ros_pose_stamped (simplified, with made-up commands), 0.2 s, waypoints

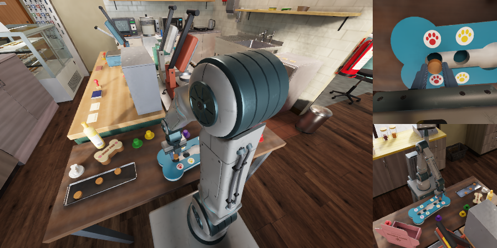R 349 32 70, 0 0 -100, 11 -99 0, 28. Base. Camera -1 118 638, 66 -28 -69, -39 -92 0
pose: {position: {x: 0.3491, y: 0.0325, z: 0.0702}, orientation: {x: -0.999, y: -0.053, z: 0.001, w: 0.000}}
gripper: {position: 0.0282}
base: {forward: 0.0000, left: 0.0000, turn_left: 0.000}

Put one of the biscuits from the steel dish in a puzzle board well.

pose: {position: {x: 0.3496, y: 0.0335, z: 0.0611}, orientation: {x: -0.999, y: -0.053, z: 0.001, w: -0.001}}
gripper: {position: 0.0257}
